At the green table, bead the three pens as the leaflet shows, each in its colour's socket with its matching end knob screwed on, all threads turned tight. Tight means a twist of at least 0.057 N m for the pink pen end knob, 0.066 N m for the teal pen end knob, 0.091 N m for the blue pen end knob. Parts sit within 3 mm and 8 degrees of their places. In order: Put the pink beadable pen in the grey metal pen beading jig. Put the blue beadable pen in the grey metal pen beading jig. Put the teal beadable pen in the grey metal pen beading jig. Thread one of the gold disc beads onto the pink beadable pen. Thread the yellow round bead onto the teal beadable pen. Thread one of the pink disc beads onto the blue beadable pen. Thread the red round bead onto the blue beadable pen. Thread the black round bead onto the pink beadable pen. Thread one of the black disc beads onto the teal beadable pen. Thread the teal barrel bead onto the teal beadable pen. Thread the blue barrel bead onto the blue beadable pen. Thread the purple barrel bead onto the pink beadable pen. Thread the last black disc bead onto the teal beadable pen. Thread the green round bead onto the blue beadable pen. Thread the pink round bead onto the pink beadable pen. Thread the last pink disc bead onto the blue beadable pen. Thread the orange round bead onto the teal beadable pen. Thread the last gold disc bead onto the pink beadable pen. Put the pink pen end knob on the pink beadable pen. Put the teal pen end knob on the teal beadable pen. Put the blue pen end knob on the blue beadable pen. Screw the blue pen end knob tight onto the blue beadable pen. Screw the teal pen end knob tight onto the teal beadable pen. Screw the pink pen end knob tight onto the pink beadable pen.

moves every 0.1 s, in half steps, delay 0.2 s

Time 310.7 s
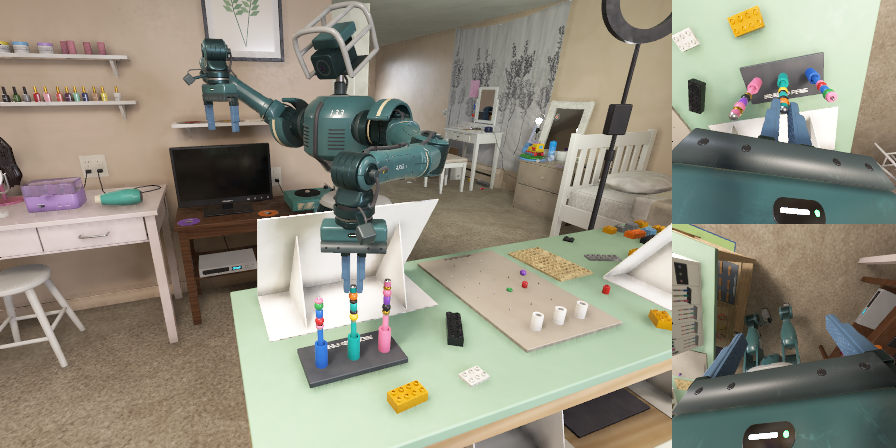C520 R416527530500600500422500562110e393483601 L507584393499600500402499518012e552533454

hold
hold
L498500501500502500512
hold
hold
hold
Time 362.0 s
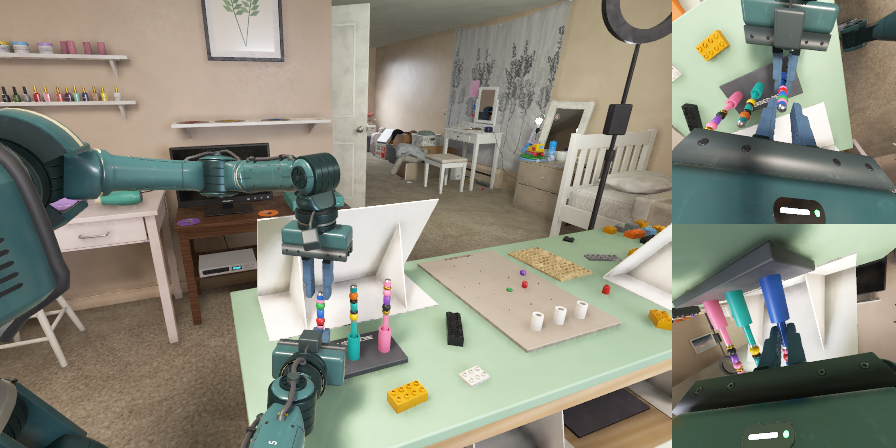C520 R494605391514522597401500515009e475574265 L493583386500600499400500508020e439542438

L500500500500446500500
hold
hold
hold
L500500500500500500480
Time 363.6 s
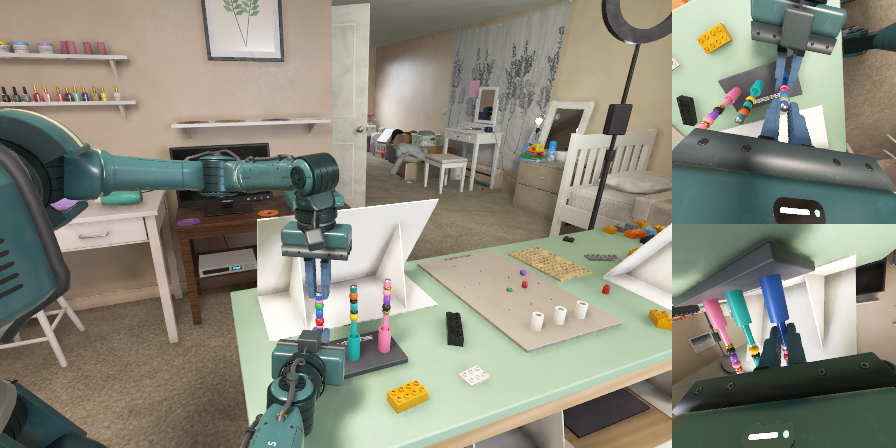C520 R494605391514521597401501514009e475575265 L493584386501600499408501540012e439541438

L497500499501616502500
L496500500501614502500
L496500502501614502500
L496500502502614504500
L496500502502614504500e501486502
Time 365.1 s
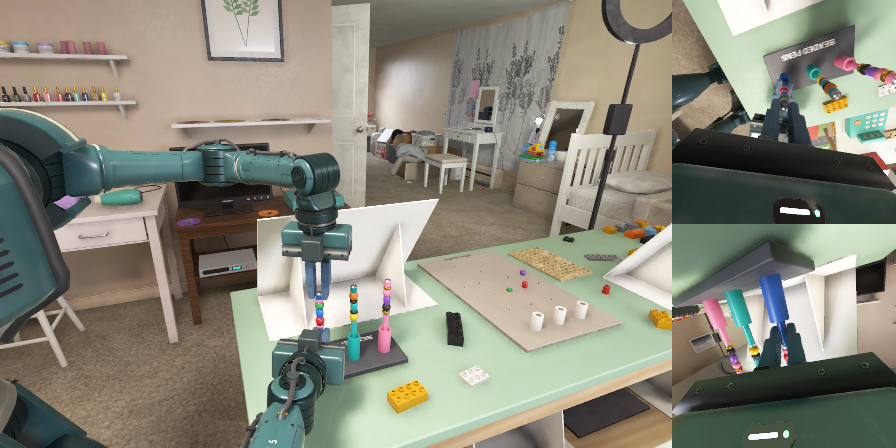C520 R494605391514522597401501514009e475574265 L493584386501600499592499461012e439535439

L498500501501614502500
L499498503501610502500e499488503
L498498501500600500500
L498498501500574500510
L500500500500536500508
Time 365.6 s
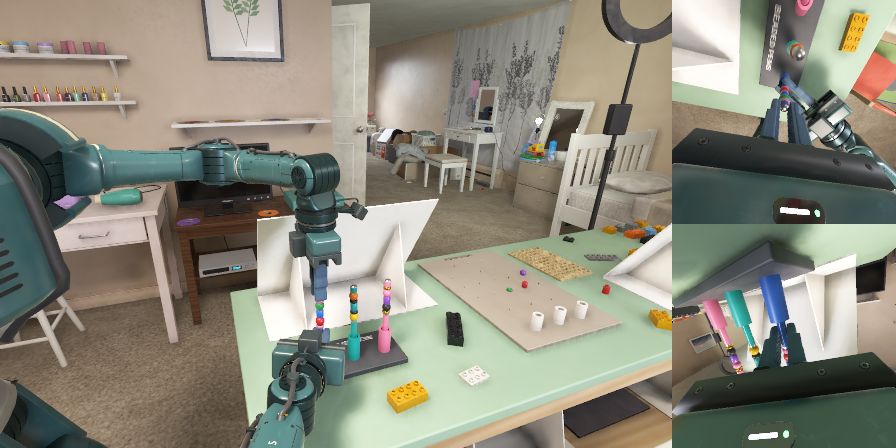C520 R494605391514522597401500514009e475574265 L493584386500600499515499401012e439534440

hold
hold
L500500500500482500500
L500500500500452500500
L500500500500422500500
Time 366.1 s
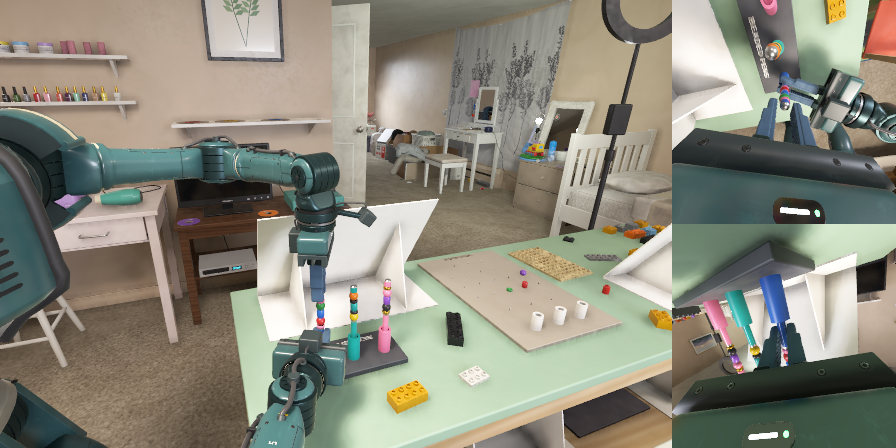C520 R494605391514522597401500515009e475574265 L493583386501600499495499400020e439534440

L500500500500402500500
L500500500500392500500e500500500
L500500500500388500500
L500500500500386500500
L500500500500388500500
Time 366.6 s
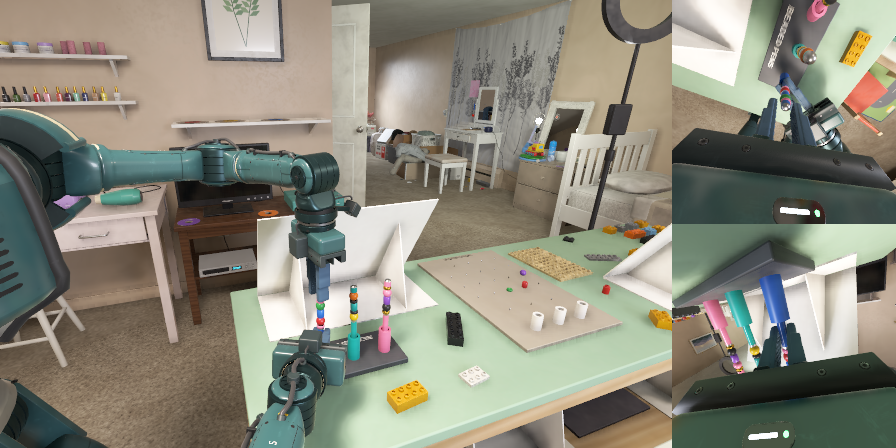C520 R494605391514522597401500515009e475574265 L493584386501600499567499425020e439535439

L500500500498388501500e500500500
L500500500498386501500
L500500500500386500500
L500500500500388500500
L500500500500388500500
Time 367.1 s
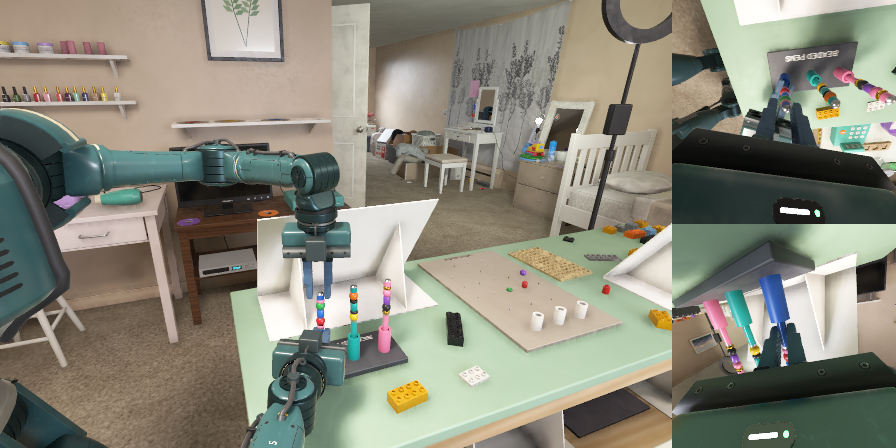C520 R494605391514522597401500515009e475574265 L493584386501600499598500521020e439536439

L500500500500388500500e500502500
L500500500500394500500
L500500500498408501500
L500500500498436501500
L500500500500470500500
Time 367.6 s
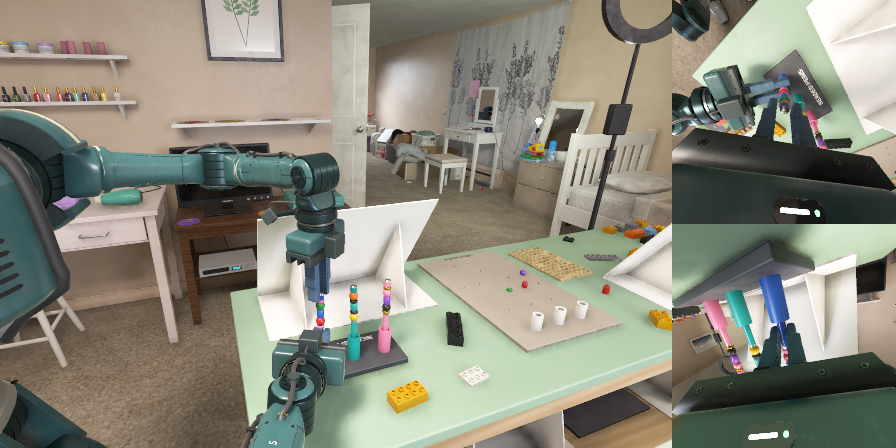C520 R494605391514522597401500515009e475574265 L493583386501600499536500593020e439538439

hold
hold
L500500500500500500480
hold
hold
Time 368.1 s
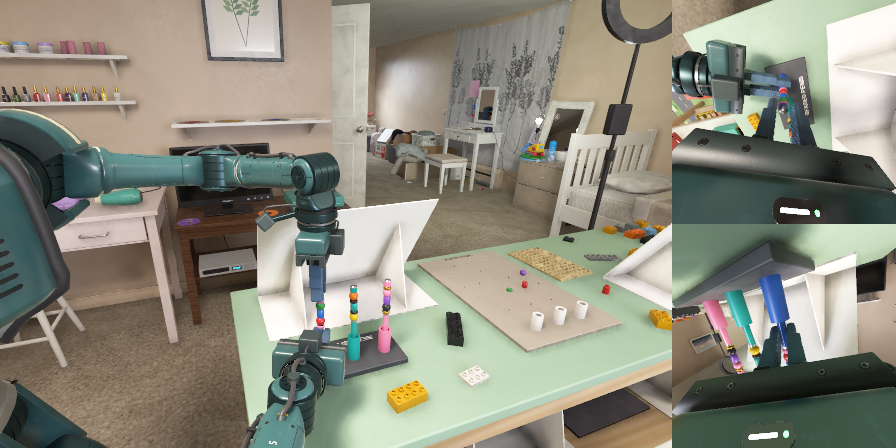C520 R494605391514522597401500515009e475574265 L493583386501600499515501599019e439538439

hold
L500500500500504500500
L500500500500518500500
L500500500500534500500
L500500500500542500500
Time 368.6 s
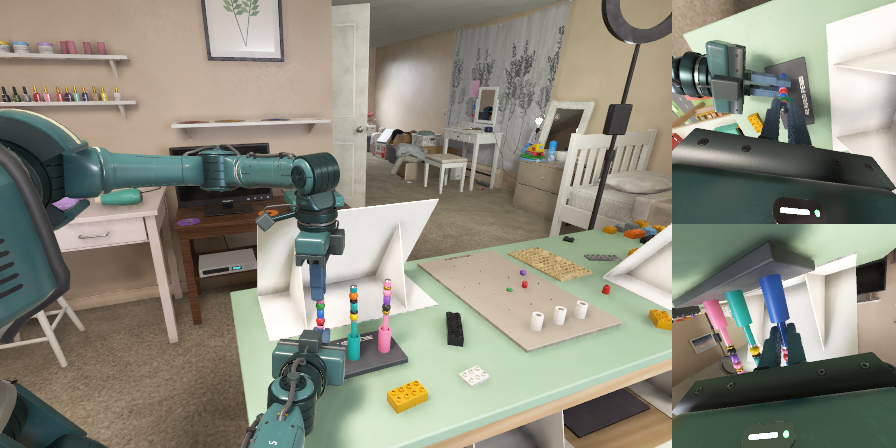C520 R494605391514522597401500515009e475574265 L493583386501600499520501598012e439538439

L500500500500542500500
L499500498500532500500
L499500498500520500500
L499500498500516500500
L499500498500514500500
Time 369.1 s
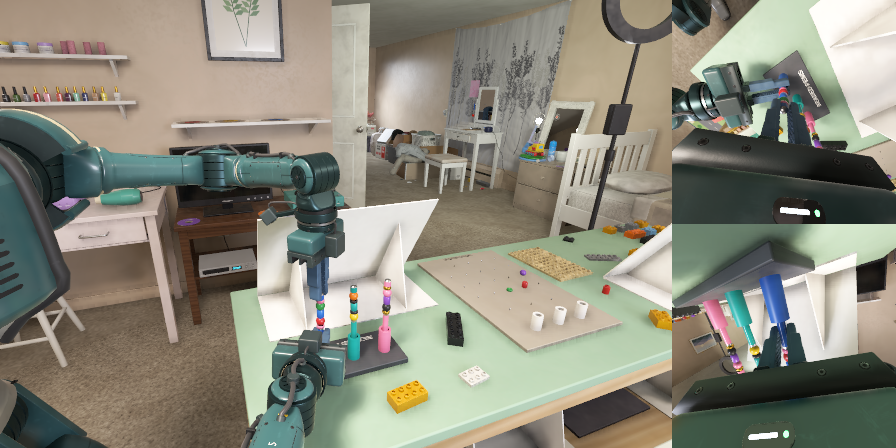C520 R494605391514521597401500515009e475575265 L493583386501600499549500587012e439538439

L499500498500514500500
L500500500498514501500e502492499
L500500500499514503500
L498500501500514500500
L497500499500514500500
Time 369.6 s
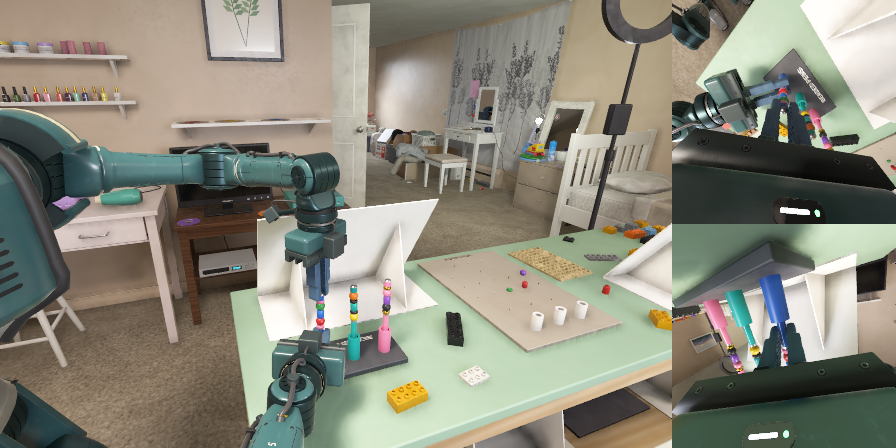C520 R494605391514522597401500515009e475574265 L493583386500600499560501580012e439537439

L500500500500514500500
L500500500500516500500
L499500498500518500500
L499500498500526500500
L500500500500534500500
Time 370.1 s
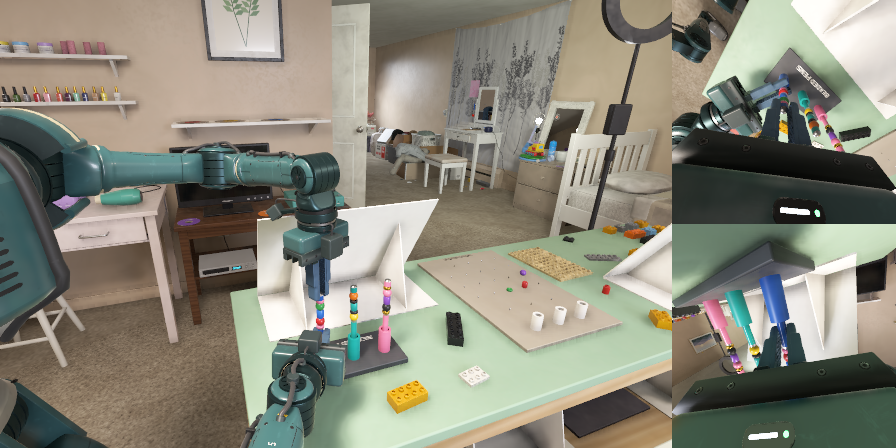C520 R494605391514521597401500515009e474575265 L493583386501600499571500570012e439537439

L500500500500530500500
L500500500500522500500
L499500498500516500500
L499500498500514500500
L497500499500514500500
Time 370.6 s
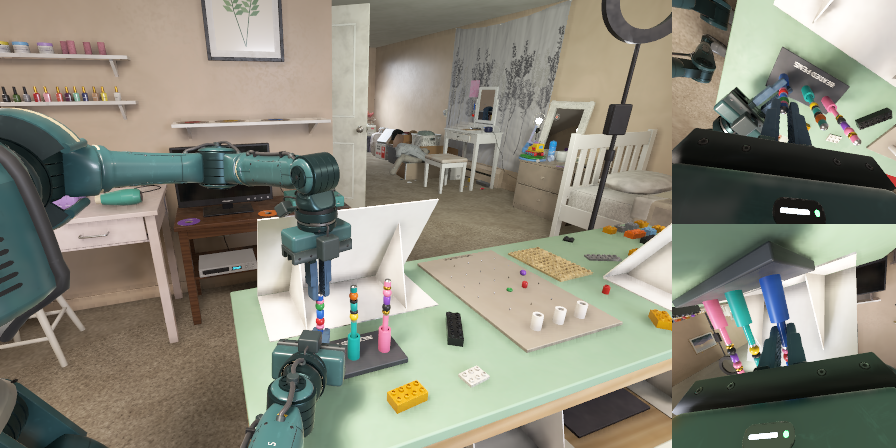C520 R494605391514522597401500515009e475575265 L493583386501600499585500552012e439537439

L498500501499516503500
L500500500499516503500
L500500500500514500500
L499500498500514500500
L498500501500514500500
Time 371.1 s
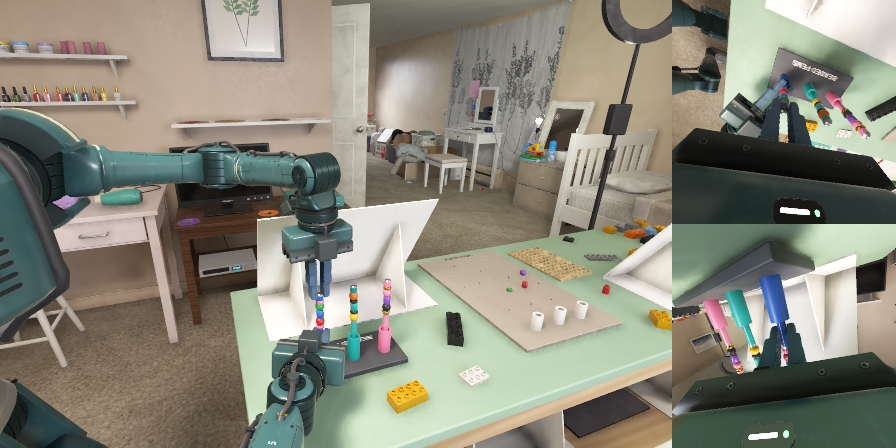C520 R494605391514522597401501515009e475574265 L493583386501600499592500539012e439537439

L498500501500514500500
L498500501500514500500
L500500500500516500500
L500500500500516500500
L500500500501514502500
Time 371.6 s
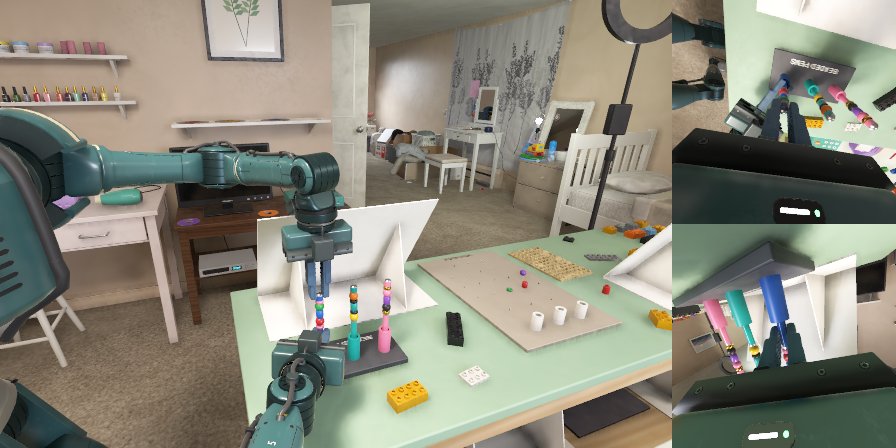C520 R494605391514522597401501515009e475574265 L493583386501600499596499528012e439537439

L497500499500514500500
L497500499500514500500
L498500501500518500500
L500500500499528503500
L500500500501536502500
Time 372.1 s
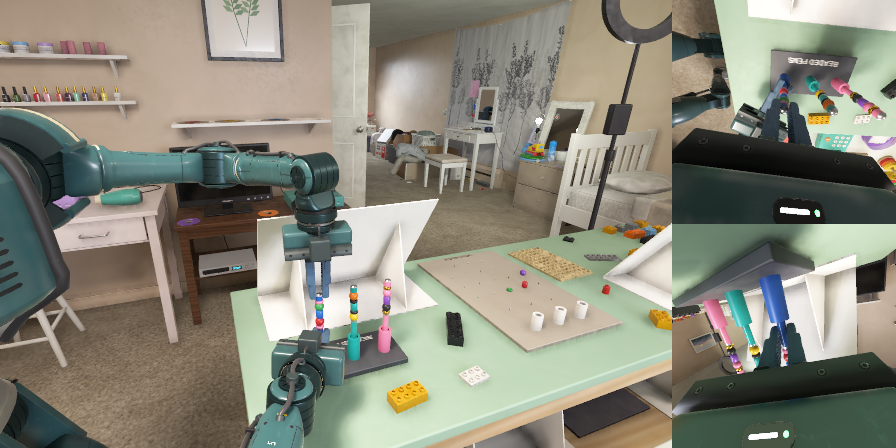C520 R494605391514522597401501515009e475574265 L493583386501600499599499514012e439536439

L498500501500530500500
R500500500500500500500 L500500500500488500500
hold
hold
hold
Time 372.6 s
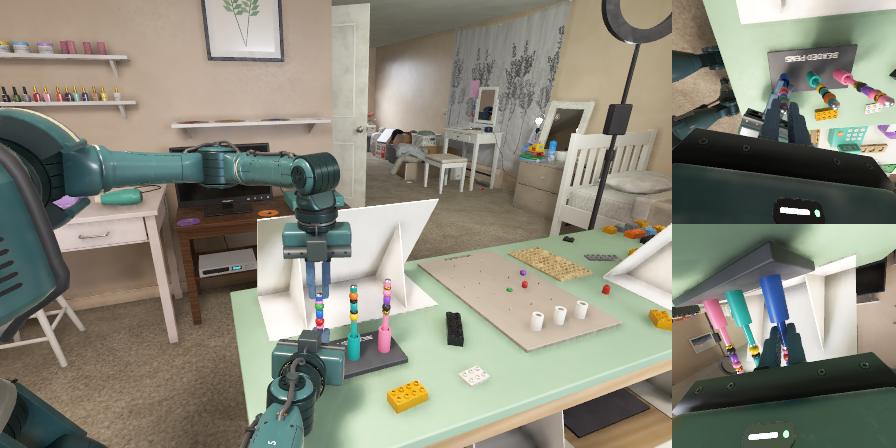C520 R494605391514522597401501514009e475574265 L493583386500600499600500507012e439537439

hold
L500500500500514500500
L500500500500528500500
L500500500500534500500
L500500500500534500500
L498500501500534500500
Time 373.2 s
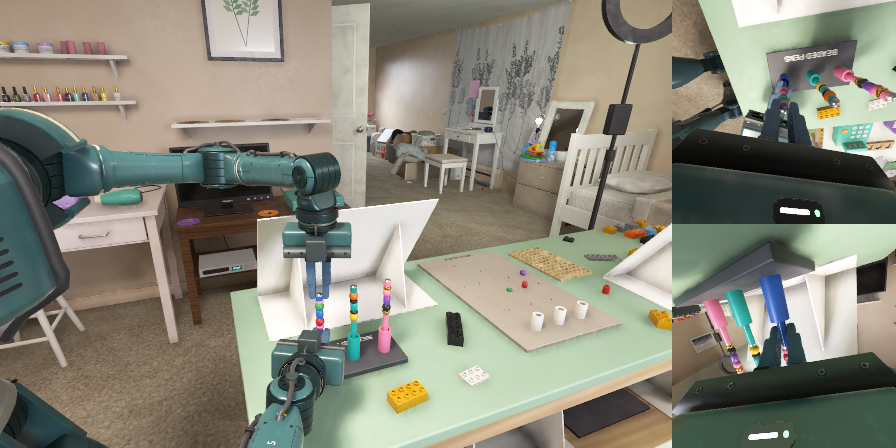C520 R494605391515522596401501515009e475574265 L494583386500600499599500488012e439537439

L498500501500534500500
L498500501500534500500
L500500500500534500500
L500500500500534500500
L498500501500532500500
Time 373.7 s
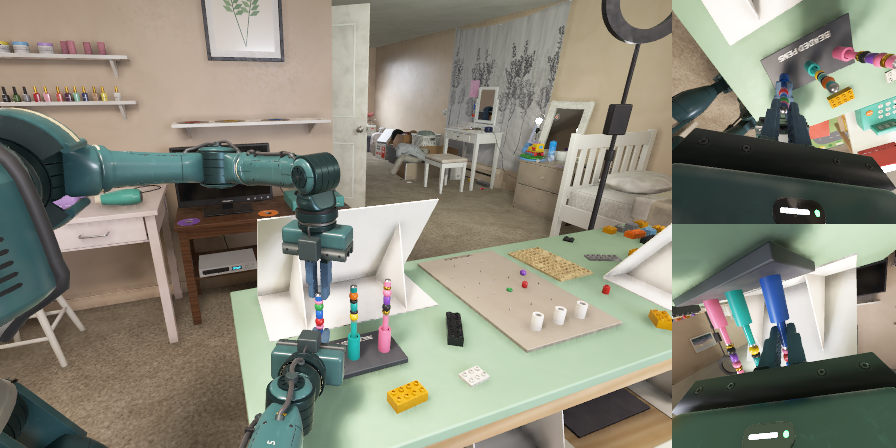C520 R494605391515522596401501515009e475574265 L494583386501600499592499461012e439536439

L498500501500520500500
hold
hold
R500500500501500502530 L498500501501500502512
hold
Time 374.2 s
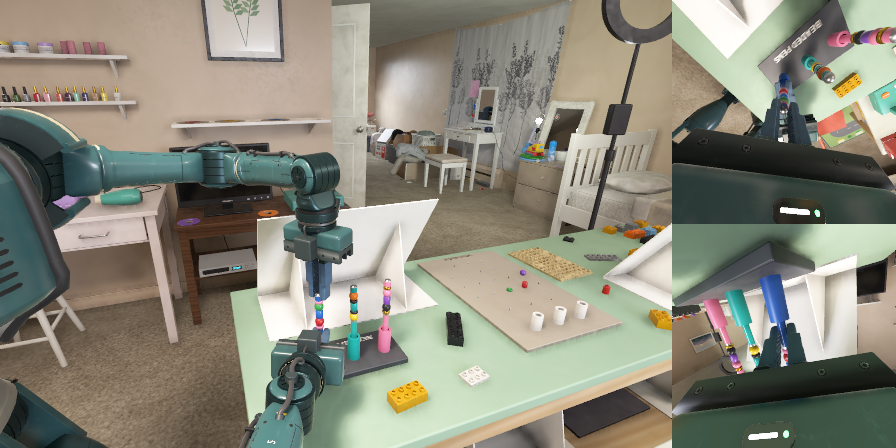C520 R494605391515522596401502515009e475574265 L494583386501600499585498447012e439536439

hold
hold
hold
hold
R499500498 L500498500500494500500
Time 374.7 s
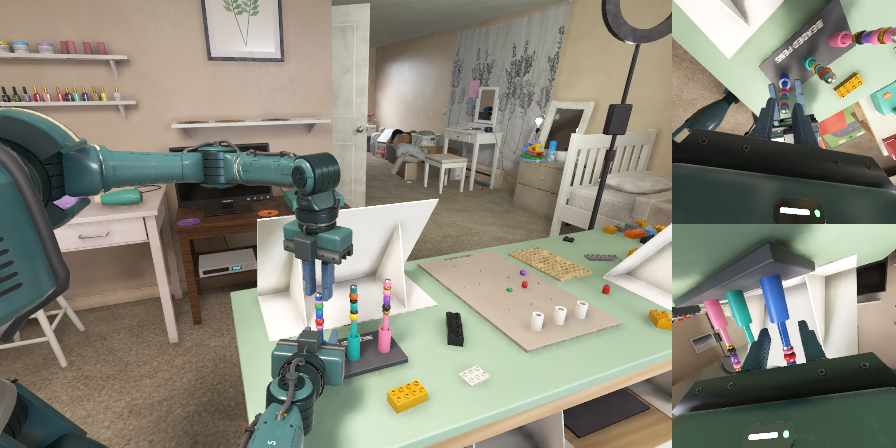C520 R494605391515522596401501515039e475574265 L493584386500600499585499447024e439536439

R498500486 L500490500500468500500
R495500469 L500482500500438500500e499490503
R497500458 L500478500498422501500e501484502
R503498457 L503478501498418501500e502492499
R521498467 L508484503500418500500e505496496
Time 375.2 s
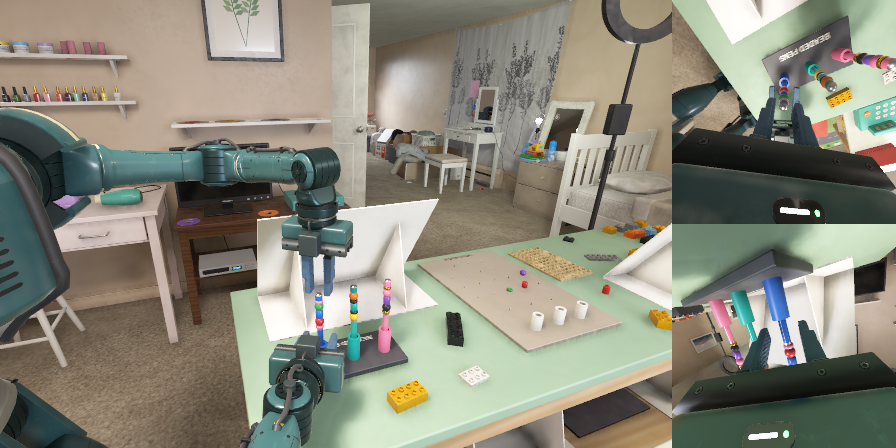C520 R493605385515522596401501515039e474574259 L493580386500600499599499483024e439534439

R540500481 L514490503500418500500
R554502488 L518494505500418500500
R554500494 L521496508500418500500
R543498508 L523498508500418500500
R529500522 L523500508500418500500
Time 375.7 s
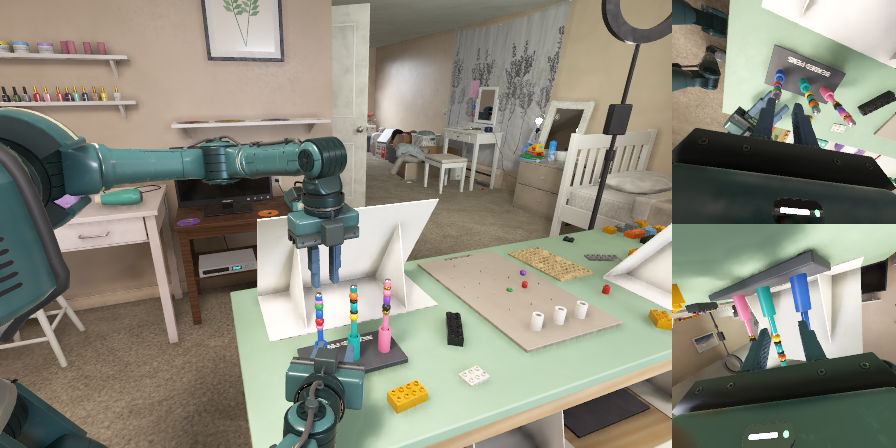C520 R504605380515522596401501515039e474574257 L497577388501600499583500556024e440534438

R519500540 L523500508498416501500e508496492
R512500549 L522500506498416501500
R508500553 L522500506500418500500
R508500549 L523502508500418500500
R506500539 L523502508500418500500
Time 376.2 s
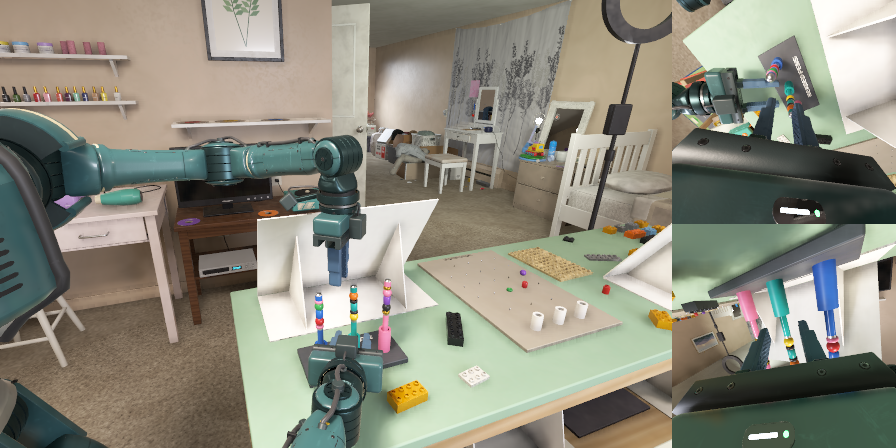C520 R509605390514522597401501515039e476574268 L503577390500600498520502598024e443534435

R504502524 L520502507500420500500
R502502510 L518500507500426500500
L518500505500438500500e509498490
R500500500 L510500502500462500500e503494497
L503500501
